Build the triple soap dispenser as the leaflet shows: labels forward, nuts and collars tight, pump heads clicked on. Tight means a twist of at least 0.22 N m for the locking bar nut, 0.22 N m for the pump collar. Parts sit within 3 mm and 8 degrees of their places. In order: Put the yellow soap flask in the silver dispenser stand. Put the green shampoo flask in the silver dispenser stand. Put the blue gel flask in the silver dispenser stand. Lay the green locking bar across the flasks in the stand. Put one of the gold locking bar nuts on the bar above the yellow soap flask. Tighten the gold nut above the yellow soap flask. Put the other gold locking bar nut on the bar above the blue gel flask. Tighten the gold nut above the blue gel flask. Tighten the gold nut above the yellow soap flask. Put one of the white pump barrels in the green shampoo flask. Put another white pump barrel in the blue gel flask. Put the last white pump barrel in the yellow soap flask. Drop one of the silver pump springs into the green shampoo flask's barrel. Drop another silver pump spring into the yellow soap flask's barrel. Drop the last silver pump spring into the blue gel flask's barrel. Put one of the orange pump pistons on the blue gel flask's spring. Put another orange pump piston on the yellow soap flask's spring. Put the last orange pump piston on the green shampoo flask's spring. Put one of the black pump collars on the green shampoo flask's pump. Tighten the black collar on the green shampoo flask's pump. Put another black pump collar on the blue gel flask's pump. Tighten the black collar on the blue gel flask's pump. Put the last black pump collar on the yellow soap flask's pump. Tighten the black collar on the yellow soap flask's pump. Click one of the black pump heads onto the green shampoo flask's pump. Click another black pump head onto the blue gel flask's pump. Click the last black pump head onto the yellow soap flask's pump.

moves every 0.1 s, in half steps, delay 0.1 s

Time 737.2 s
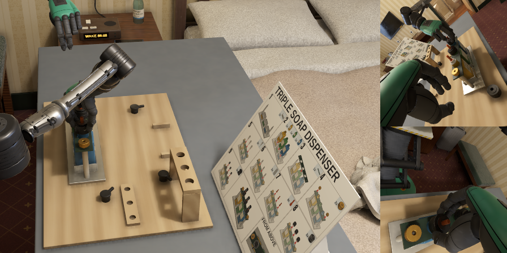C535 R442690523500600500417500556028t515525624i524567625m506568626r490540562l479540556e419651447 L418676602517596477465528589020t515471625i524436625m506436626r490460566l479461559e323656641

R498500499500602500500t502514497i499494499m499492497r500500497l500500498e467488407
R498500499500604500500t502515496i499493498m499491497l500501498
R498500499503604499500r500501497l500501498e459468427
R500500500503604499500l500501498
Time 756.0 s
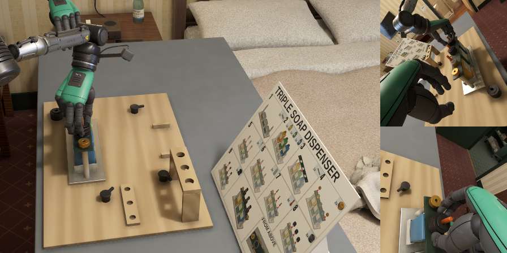C535 R442691523500600500470500405036t515522624i524572625m507572626r490542556l478542551e408626479 L418676602517596477465528589020t515471625i524436625m506436626r490460566l479461559e323656641

R500496500500476500500i500501500r500499504l500500503e492486498
R500494500500452500500t500499500l500499503
R500494500500426500500r500499507l501498505
R500494500500406500500l501499503e485464463
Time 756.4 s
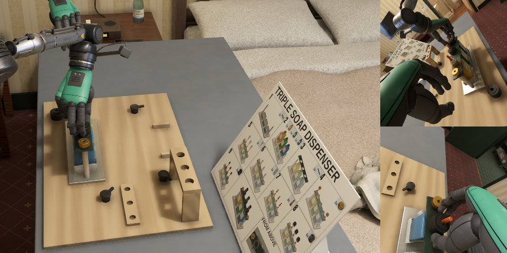C535 R442691524499600500487500401039t515520624i524573625m507574626r490541559l478541553e407623478 L418676602517596477465528589020t515471625i524436625m506436626r490460566l479461559e323656641

R498496499500398500500r500500504l501498503
R497498501501396498500r500500502l501499503
R497498501501396498500r500500502e502490418
R497500501500396500500
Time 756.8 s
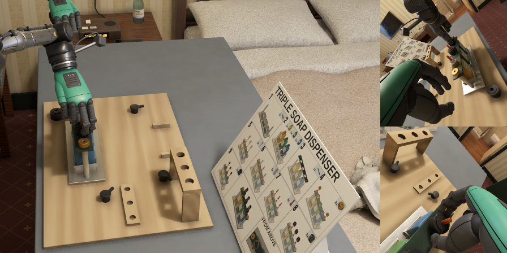C535 R442690524500600500556500417039t515520624i524574625m507574626r490540564l479539557e405617467 L418676602517596477465528589020t515471625i524436625m506436626r490460566l479461559e323656641

R498500499500396500500r500500501l500500501
R498500499502396501500
R496498498502396501500e491522394
R497500496502396501500
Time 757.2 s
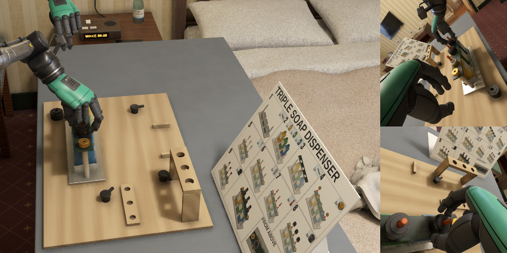C535 R442690524500600500598500480039t515520624i524574625m507574626r490540566l479539559e406618448 L418676602518596477465528589020t515471625i524436625m506436626r490460566l479461559e323656641

R499500497502396501500e490542402
R501502498502398501500
R502504496503414499500
R502506496503438499500
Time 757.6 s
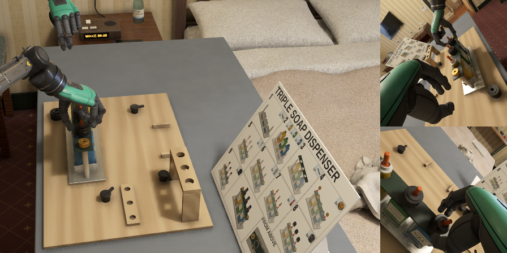C535 R441690524500600499584501554039t515520624i524574625m507574626r490540566l479539559e404626428 L418676602518596477465528589020t515471625i524436625m506436626r490460566l479461559e323656641

R503504499502466501500
hold
hold
hold
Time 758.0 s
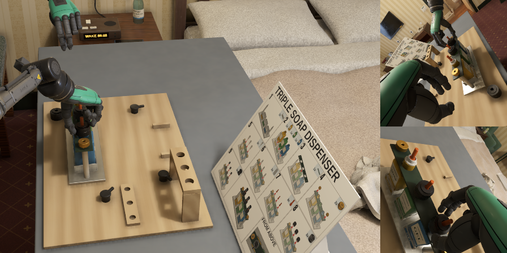C535 R441691524500600500564500576039t515520624i524574625m507574626r490540566l479539559e404632423 L418676602517596477465528589020t515471625i524436625m506436626r490460566l479461559e323656641

R500500496e496492500
Rt500502500i500498500m500497499e495492497
R498498499t500504500i500495500m500494499
Rm500495500
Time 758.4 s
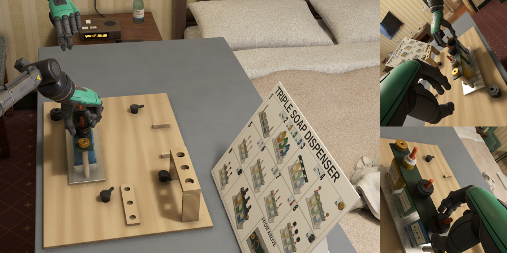C535 R441691523500600500565500576038t515520624i524573625m507574625r490540566l479539559e403631423 L418676602517596477465528589020t515471625i524436625m506436626r490460566l479461559e323656641

Rt500504500i500495500m500496500
Ri500495500m500501500
Rt500498500
Rt500507499i499497499m500496499r500500499
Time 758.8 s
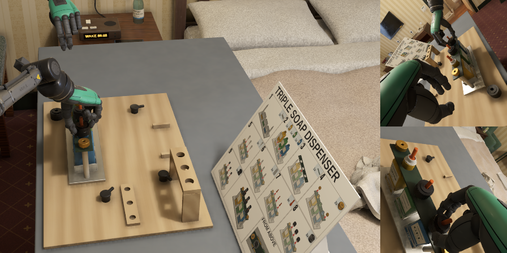C535 R441691523500600500565500576031t515523624i524568625m506570625r490540566l479539559e403631423 L418676602518596477465528589020t515471625i524436625m506436626r490460566l479461559e323656641

Rt501516497i498494498m499492498r500500497l501500497
Rt501511498i499496499m500494499
Rt501511497i499494498m500494498r500500497
Rt501513497i499493498m500493498r500500497l501500497
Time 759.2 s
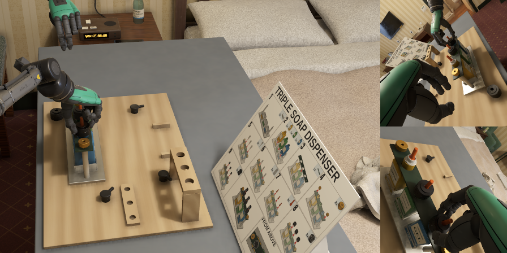C535 R441691523500600500565500576028t515525624i524567625m506569625r490540564l479539557e403631423 L418676602517596477465528589020t515471625i524436625m506436626r490460566l479461559e323656641

Rt501514497i499492498m500492498
R498500499500504500500t501516496i499491498m500491497r500500497
R501500498500522500500r500501497l500500498
R500500500500542500500i499492498
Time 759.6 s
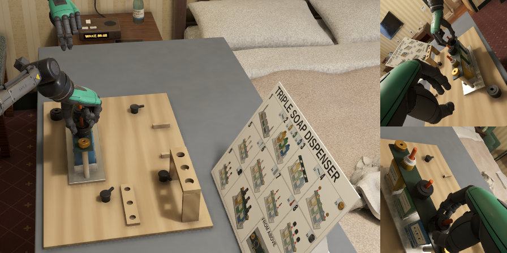C535 R441691523500600501567500574027t515525624i524566625m507568625r490540560l479539554e403631423 L418676602517596477465528589020t515471625i524436625m506436626r490460566l479461559e323656641

R500500500500552500500
R500500500500554500500r500501498l500501499
R500500500500552500500e504472540
R500500500497554501500
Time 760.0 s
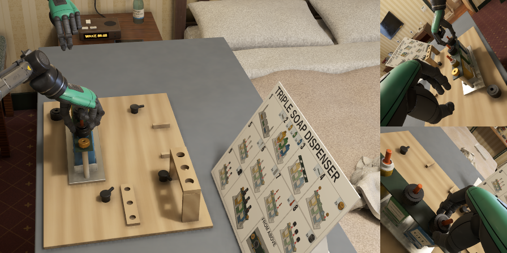C535 R441691523500600501589499545027t514525624i524566625m507568625r490541557l479540552e404627428 L418676602517596477465528589020t515471625i524436625m506436626r490460566l479461559e323656641

R500500500497554501500t503516496r499501499l500501499
R500500500500552500500e504476549
R500500500500542500500
R498500499500530500500
